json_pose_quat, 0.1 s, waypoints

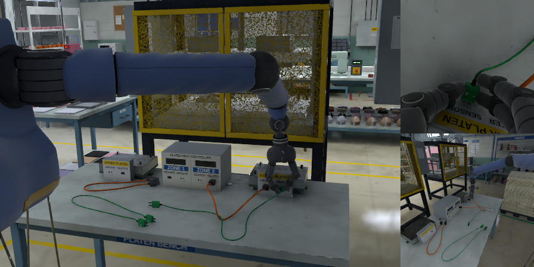R 825 -723 61, 6 -7 -100, -25 97 -8, 16, tips 0 -15 177, 15 24 181, -15 24 178. Base. Camera -834 -930 700, 92 30 -24, 31 -95 -3
{"arm": {"position": [0.825, -0.723, 0.061], "rotation": [0.023, -0.126, 0.991, -0.038], "gripper": 0.016, "thumb": [0.000, -0.015, 0.177], "index": [0.015, 0.024, 0.181], "middle": [-0.015, 0.024, 0.178]}, "base": [0.000, 0.000, 0.000]}

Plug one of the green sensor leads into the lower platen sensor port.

{"arm": {"position": [0.838, -0.722, 0.062], "rotation": [0.026, -0.125, 0.991, -0.038], "gripper": 0.001, "thumb": [0.000, 0.000, 0.170], "index": [0.015, 0.023, 0.181], "middle": [-0.015, 0.002, 0.169]}, "base": [0.000, 0.000, 0.001]}
